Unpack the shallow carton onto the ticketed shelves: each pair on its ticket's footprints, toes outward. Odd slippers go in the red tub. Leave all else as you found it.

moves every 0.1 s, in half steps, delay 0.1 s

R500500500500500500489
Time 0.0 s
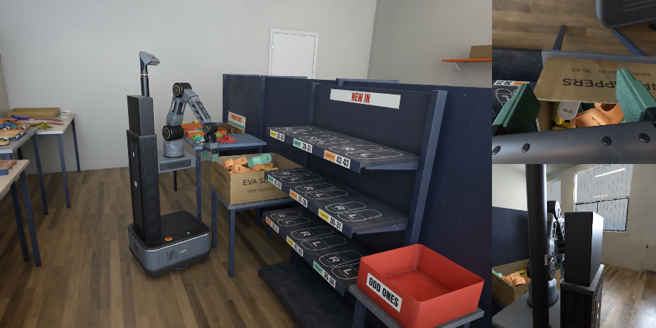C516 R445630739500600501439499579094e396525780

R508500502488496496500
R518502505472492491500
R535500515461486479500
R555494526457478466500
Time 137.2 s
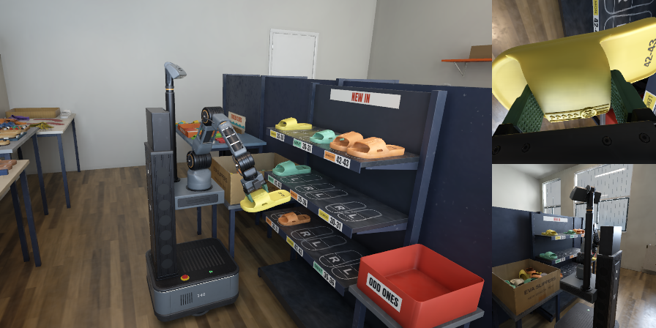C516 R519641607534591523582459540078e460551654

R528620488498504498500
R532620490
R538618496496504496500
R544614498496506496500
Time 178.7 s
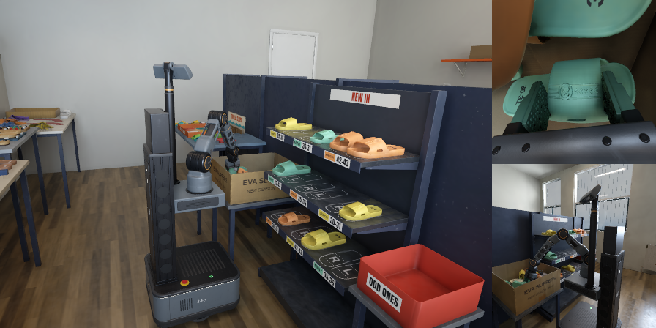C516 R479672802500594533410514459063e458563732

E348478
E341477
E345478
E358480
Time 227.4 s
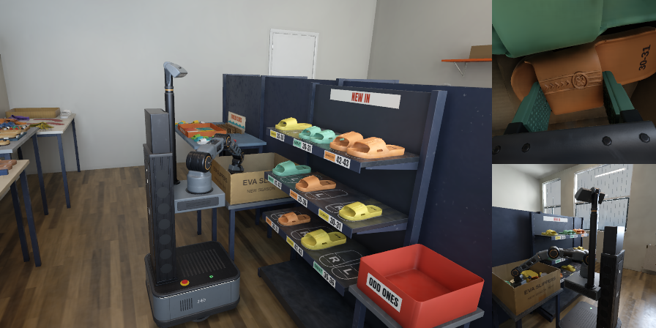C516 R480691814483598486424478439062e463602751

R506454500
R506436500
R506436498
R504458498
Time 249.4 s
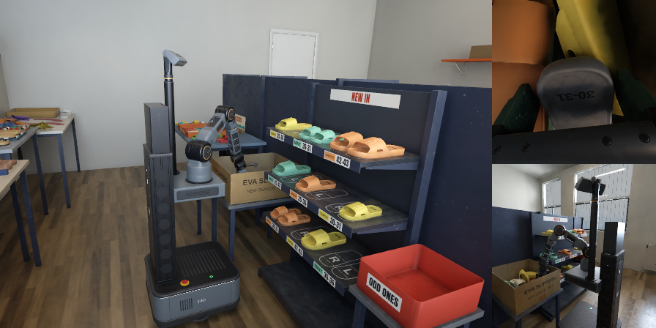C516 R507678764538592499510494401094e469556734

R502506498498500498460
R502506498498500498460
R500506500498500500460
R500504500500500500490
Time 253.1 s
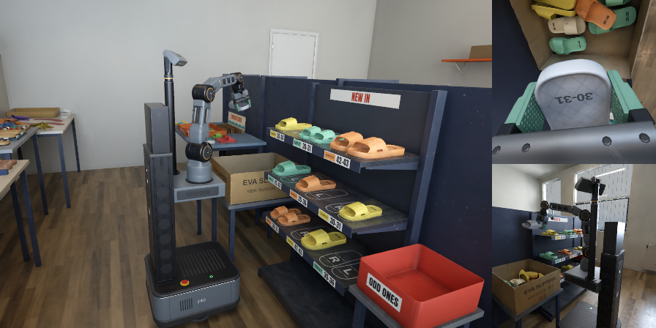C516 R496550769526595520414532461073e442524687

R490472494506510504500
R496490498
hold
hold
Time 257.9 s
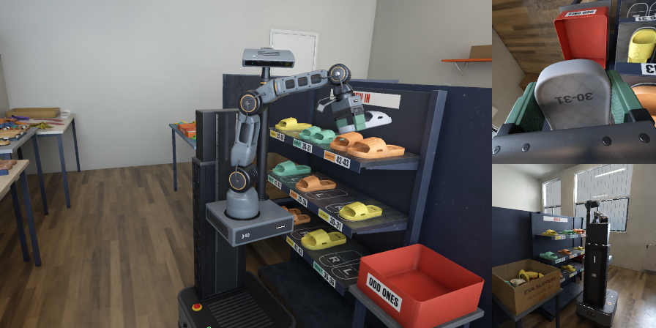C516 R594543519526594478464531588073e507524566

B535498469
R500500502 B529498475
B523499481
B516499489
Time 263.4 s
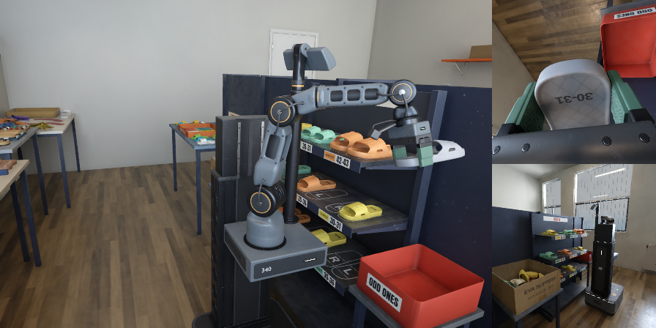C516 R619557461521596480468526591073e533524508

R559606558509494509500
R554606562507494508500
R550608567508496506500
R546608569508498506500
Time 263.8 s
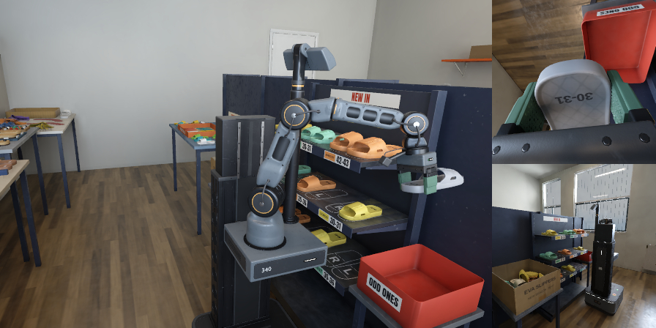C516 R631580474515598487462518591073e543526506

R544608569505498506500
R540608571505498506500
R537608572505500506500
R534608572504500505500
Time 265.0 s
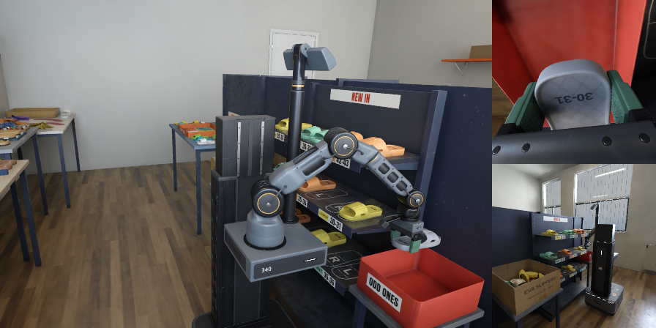C516 R653653518502600498460503592073e583553516

R506616522504500498500
R502606514
R500586507
R500562503
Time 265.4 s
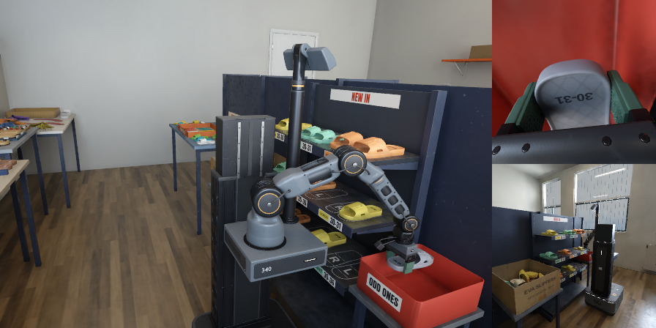C516 R654678524502600501460500592073e593569519

R500532500
hold
hold
hold
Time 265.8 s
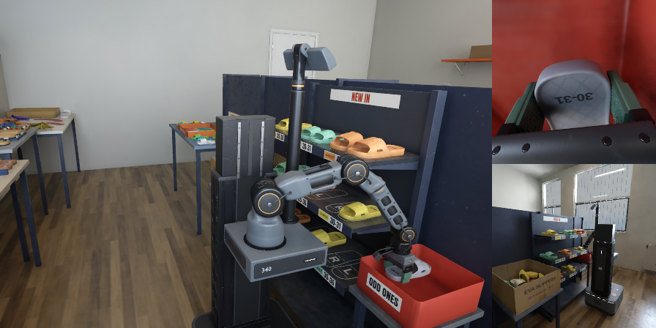C516 R654687524502600501460500592073e595575519

hold
R501520498502500501500
R503542500
R501546498
R501534498
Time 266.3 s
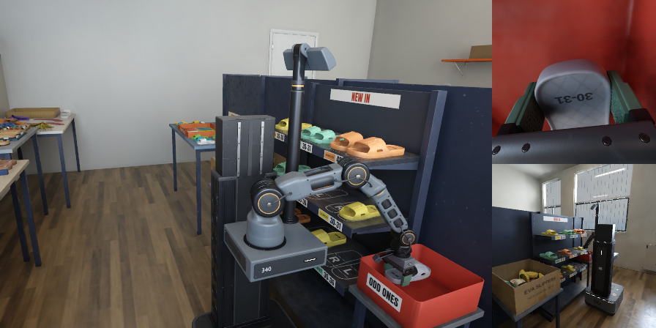C516 R654691524501600501460499592073e596579519

R501522498
R500516500500498500521
R500508500
R500502500
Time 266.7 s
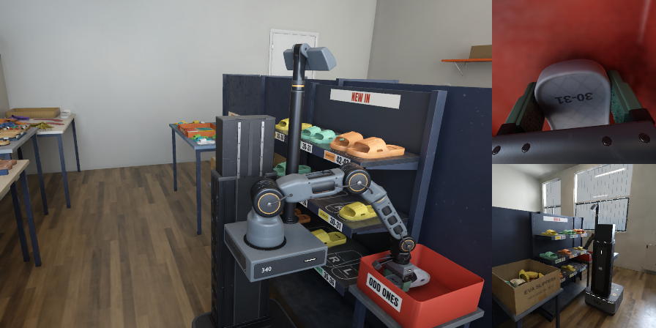C516 R654697524501600501460499592073e598584519

hold
hold
hold
hold
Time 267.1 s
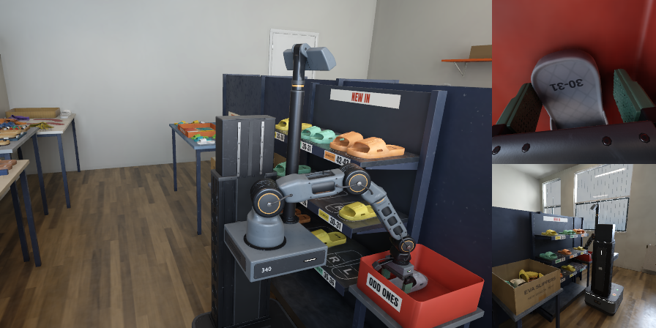C516 R654697524501600501459499591093e598584519

hold
hold
hold
R500474500
R498444499500502497500
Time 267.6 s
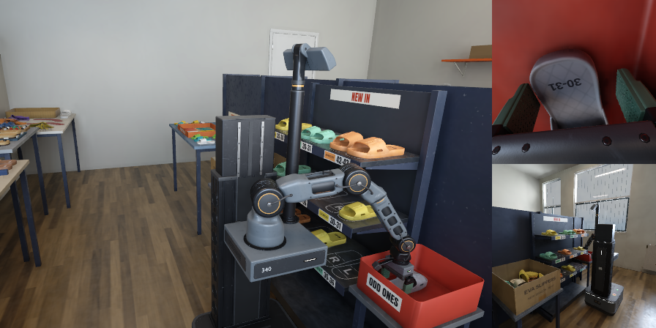C516 R654697524501600501459499591094e598584519

R501420496
R501408491498502499500
R501394481
R497386473498504499500
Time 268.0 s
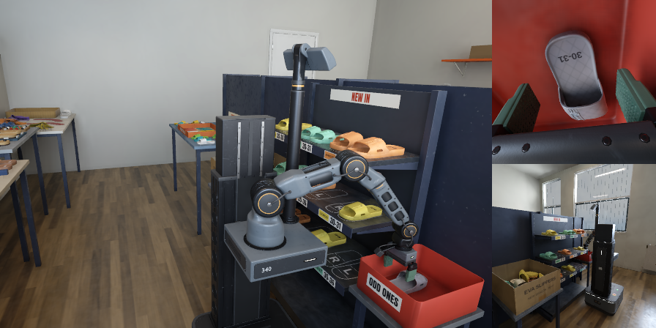C516 R655679522503600500461501592094e594571518

R496382462500506497500
R492380450500506497500
R488382439498508496500
R485388429499512494500
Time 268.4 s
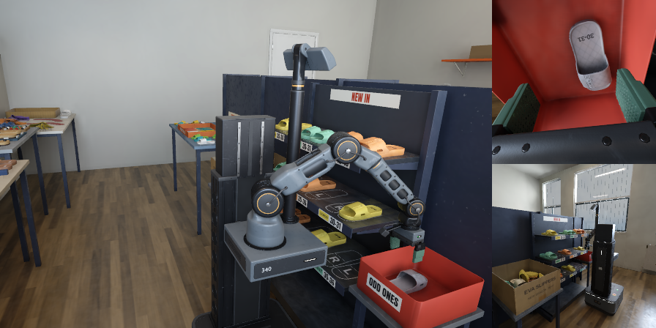C516 R653653513506600500464502593094e584554514

R484390424499514494500
R482392420498514493500
R479392420496516495500
R477392419496518495500
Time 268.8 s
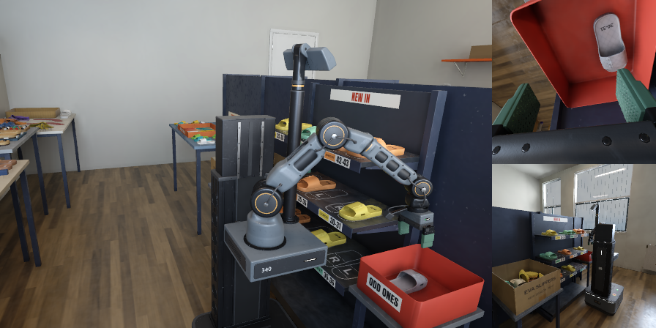C516 R650629497511599498474505597094e572541508

R476392421498520493500
R473392421499520492500
R472390423499522492500
R473390426497522490500
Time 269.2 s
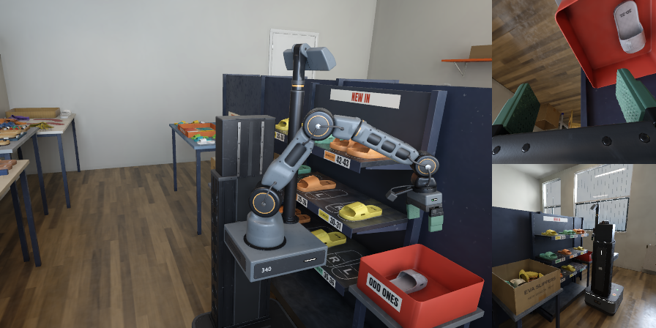C516 R644606480516599495489507599094e559533504

R471388427495522489500
R469388428495522486500
R465388430495520486500
R462388433495520486500
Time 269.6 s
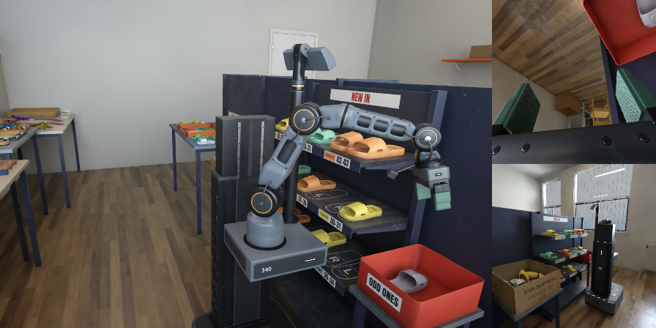C516 R638581464523597489506510599094e549529502

R458390435493518485500
R453390436493516485500
R448390439493516485500
R444394444495516486500
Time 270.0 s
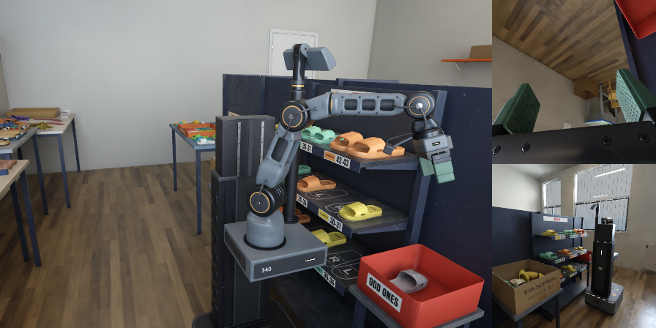C516 R628557450532593482521512597094e542527502

R442402450495516489500
R446414455494514491500
R455432467496510492500
R465450477496508495500
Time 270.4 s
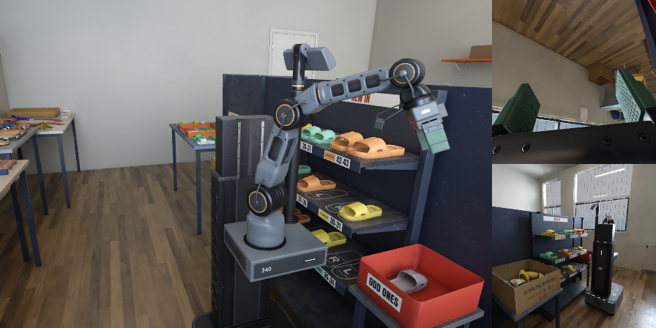C516 R617537440537589475532513594094e538526501

R482474487
hold
hold
R500500500
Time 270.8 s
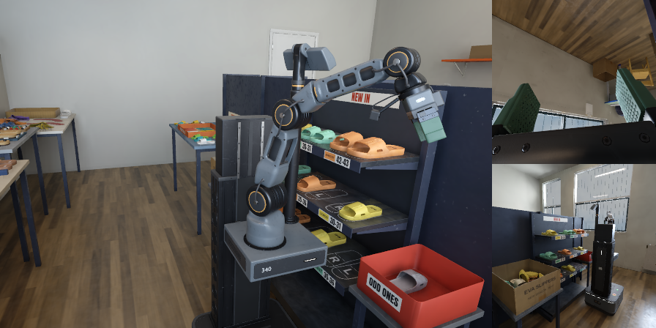C516 R613532437538588473535514593094e537526500

hold
B497500503
B492500508
B485500514
B479500519
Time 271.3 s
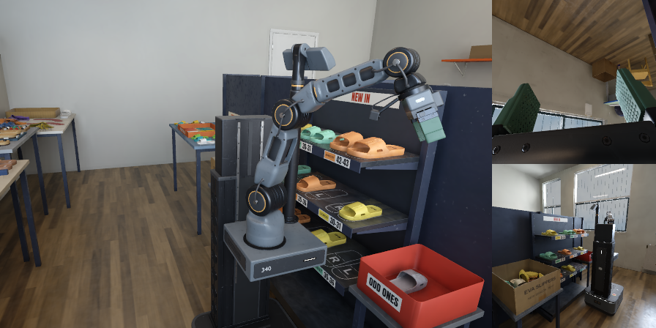C516 R613532439538588473534514593094e537526502

B474499524
R500500503 B469499530
B463499533
B457499537
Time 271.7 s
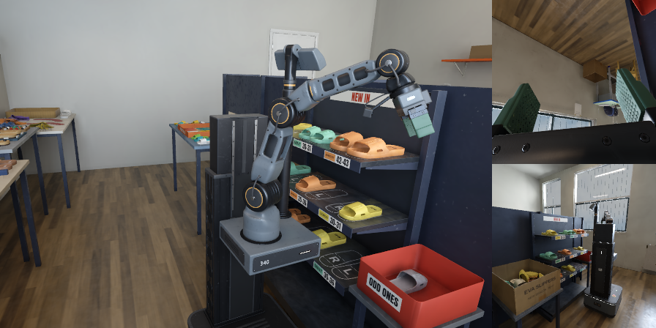C516 R615532457540588476527514595094e534526513

B453498543
B449498548
B444497550
R499498501 B440497553
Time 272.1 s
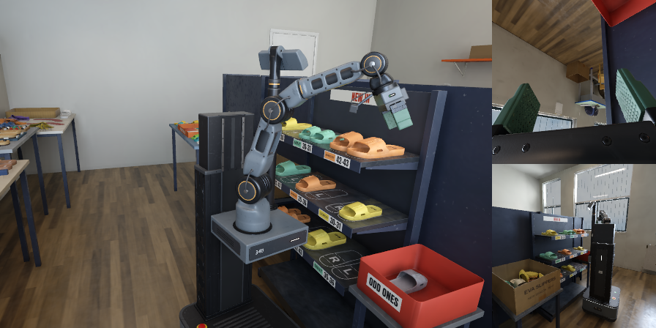C516 R615532488543588481515514598094e527526534

B437497557
B434496559
B431496562
B429496563
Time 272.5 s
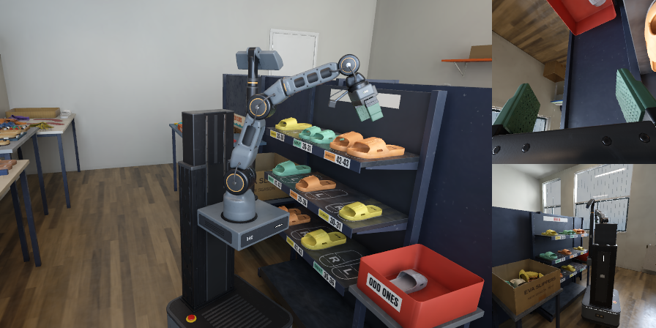C516 R608532530545588489498514599094e514526560

B428496563
B427495566
B426495567
B426495566
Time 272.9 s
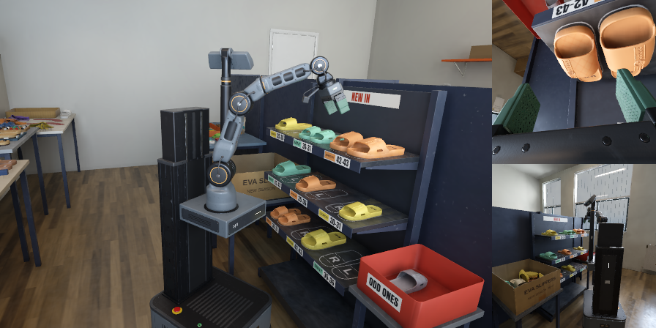C516 R591532575547588498478514597094e493526586

B427495565
B427495564
R500500500 B428495563
B430496561
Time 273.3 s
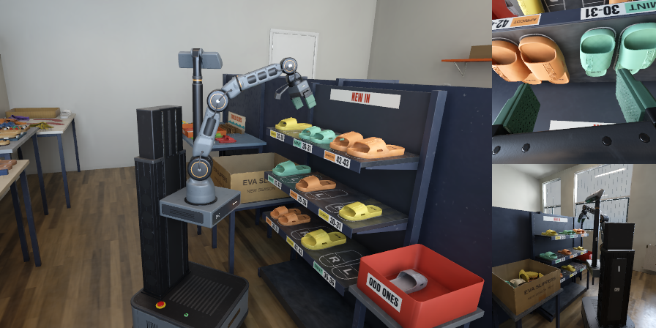C516 R565532618546588507459514590094e466526609

B433496559
B436496557
R500500498 B439496555
B443496551
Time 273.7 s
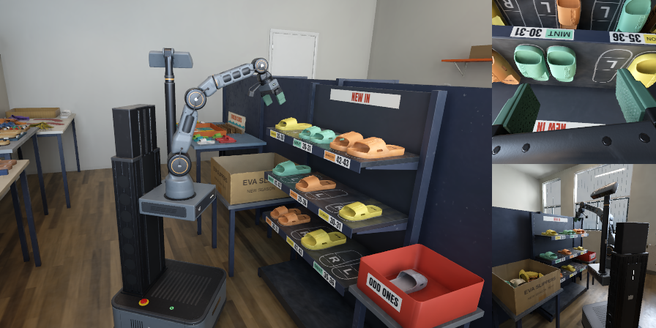C516 R534532652544588516443514581094e439526624

B447497546
B451497542
B455497538
R500500498 B460498534
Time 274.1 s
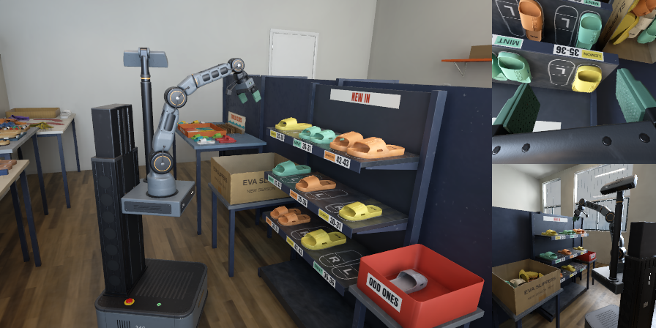C516 R504532674541588522432514572094e414526633

B466498527
B471499522
B477499517
R502500499 B483499511
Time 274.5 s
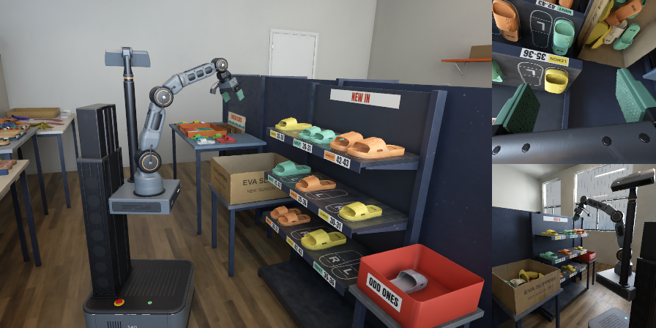C516 R483532687539588526425514564094e398526637

B489499507
B495499503
B502499505
B512499513
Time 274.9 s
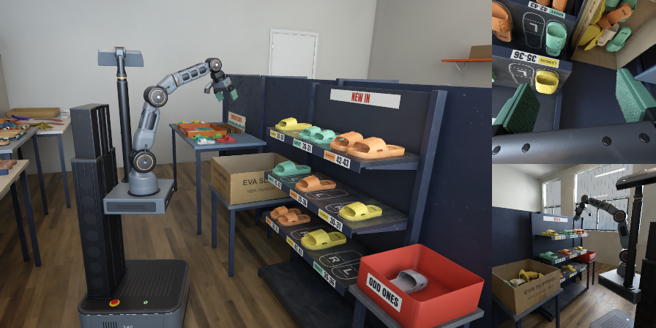C516 R476532689538588527423514563094e392526637

B523500527
R502502501 B534501543
B543502555
R501500503 B551503560
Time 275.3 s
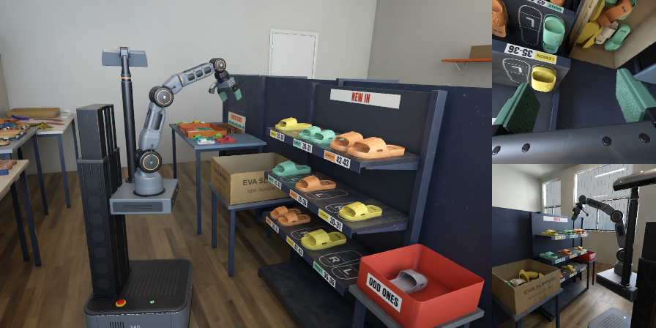C516 R482532695537588529420514559094e401526639

B557504566
B563505571
R499500502 B566506573
B568506573
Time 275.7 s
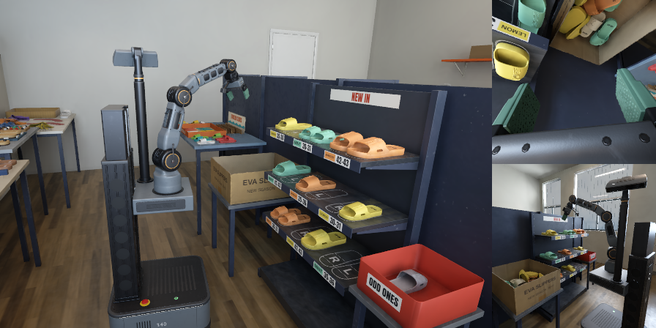C516 R492532718531588535411514544094e422526649

B568506570
B566506566
B562506561
B556505554
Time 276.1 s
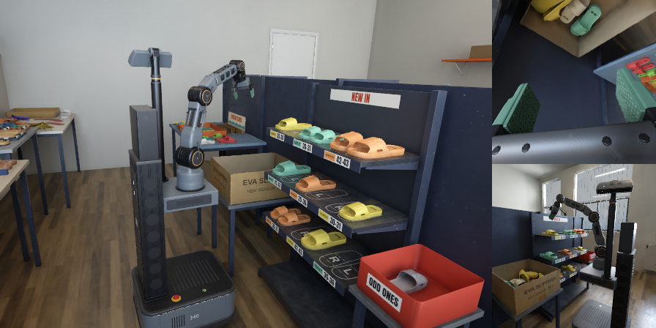C516 R498532749523588541404514524094e444526666

B549504545
B540503536
R500500497 B530503527
B520502516
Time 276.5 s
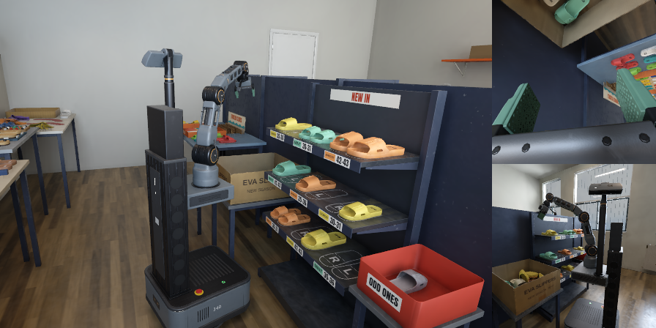C516 R500532771517588544401514510094e458526681

R500498497 B509502505
hold
hold
hold
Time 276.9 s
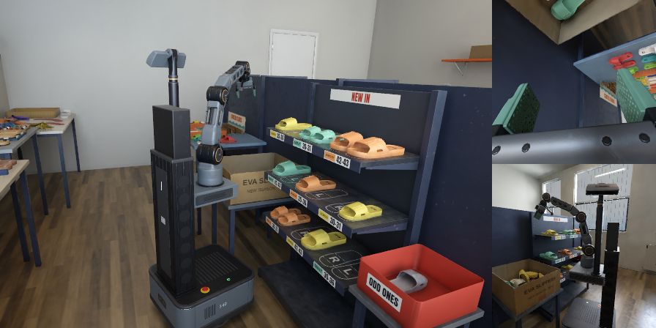C516 R501532776516588544401514507094e462526685

hold
hold
hold
hold
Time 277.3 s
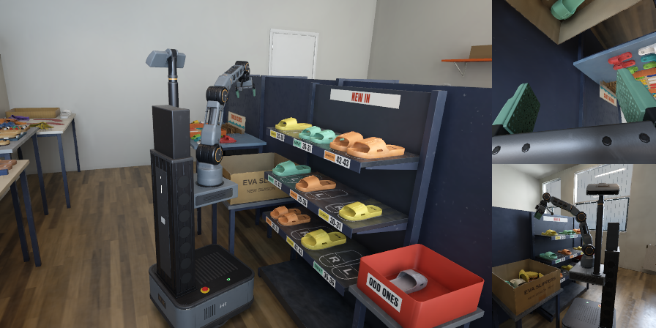C516 R500532776515588544401514507094e462526685

hold
B500500500 E499500
E491500
E475500
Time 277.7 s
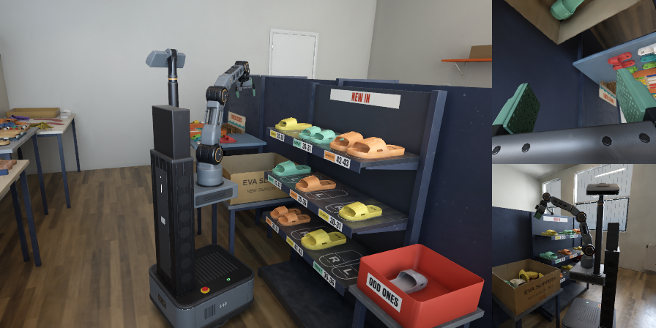C516 R500532776515588544401514507094e462526685

E451500
E425500
E399500
E376500
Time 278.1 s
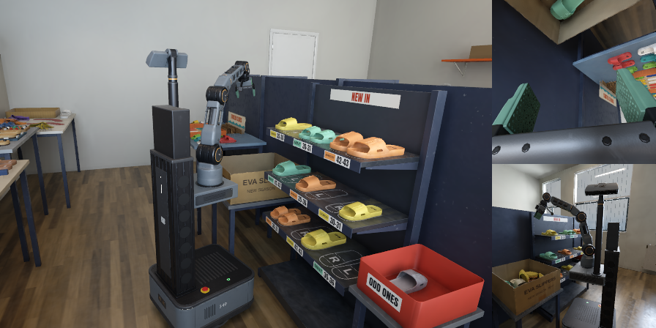C516 R500532776515588544401514507094e462526685

E356500
E340500
E330500
E324500
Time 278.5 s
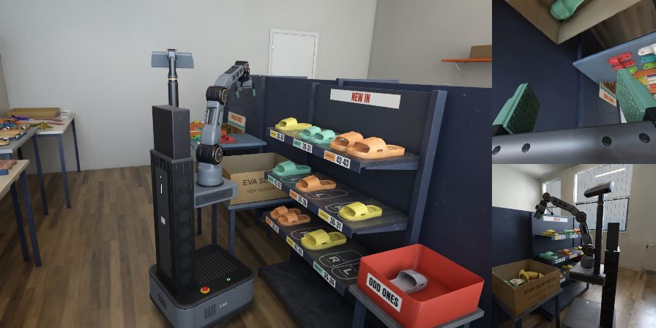C516 R500532776515588544401514507094e462526685

E323500
E328500
E337500
E351500
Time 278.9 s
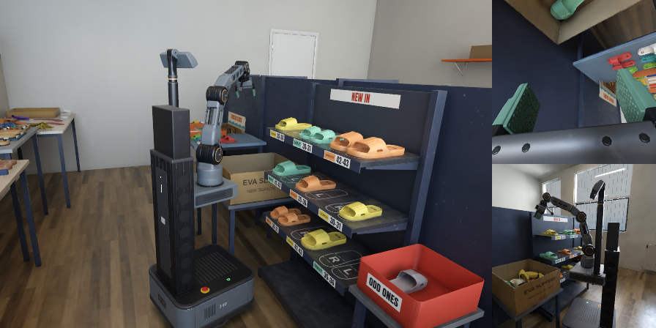C516 R500532776515588544401514507094e462526685

E370500
E392500
E417500
E445500
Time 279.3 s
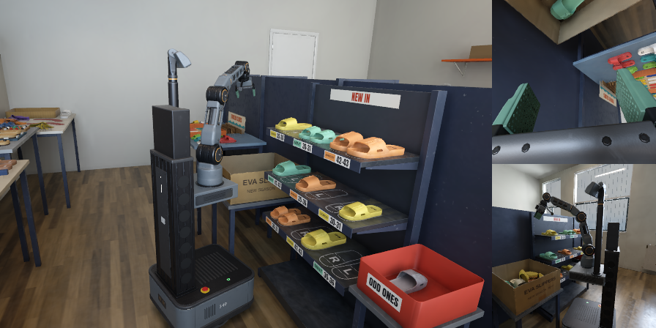C516 R500532776515588544401514507094e462526685

hold
hold
hold
hold
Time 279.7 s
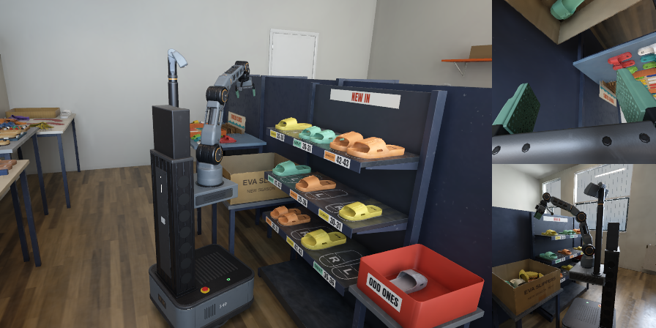C516 R500532776515588544401514507094e462526685

hold
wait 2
R500524510495490495500
R500550520490480490500
R499574526484470487500
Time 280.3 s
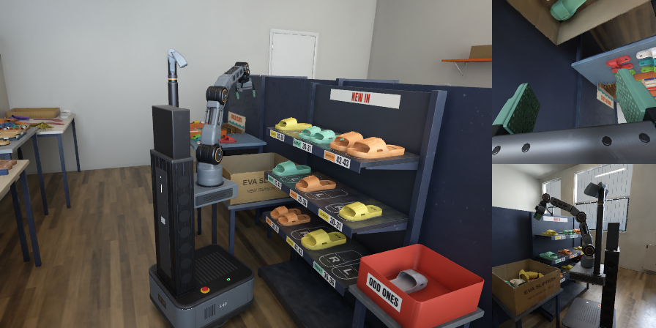C516 R500535777515589543401517501094e462526685

R497588528481464484500
R494604529479460484500
R494616529475458483500
R494618523474456485500
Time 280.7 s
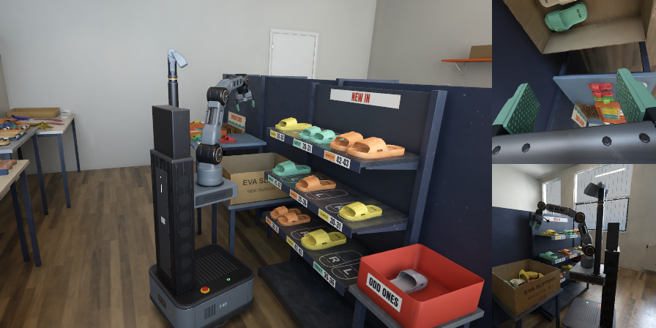C516 R499556783515593533408526472094e462527688

R490620519474456487500
R491620515474456487500
R490620512474456487500
R490620510474456489500
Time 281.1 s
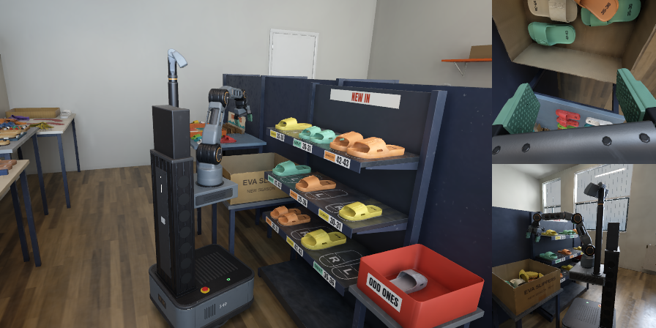C516 R498582787516597520426525438094e463529696

R489620506473456491500
R489622504475456491500
R487622502479458494500
R487622502480460496500
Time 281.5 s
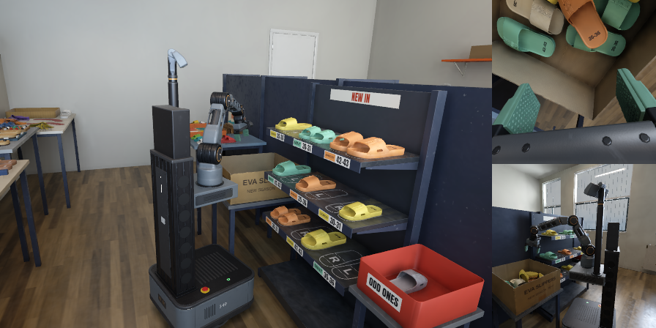C516 R495609788519598507452515413094e464534705

R490624500482462497500
R494624499484468497500
R494624499488474498500
R494626499492480499500
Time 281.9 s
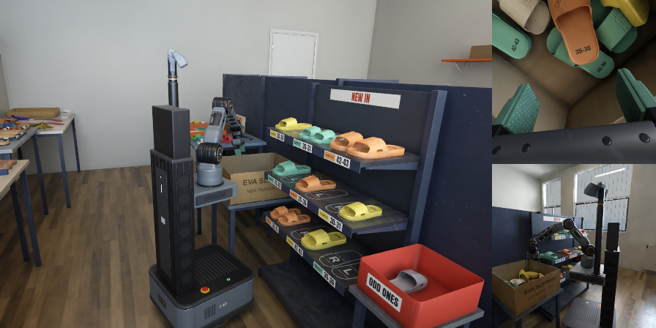C516 R493635788520598499477504403094e466542716

R494624497494484501500
R495612495496490501500
R497598493498494500500
R501578494
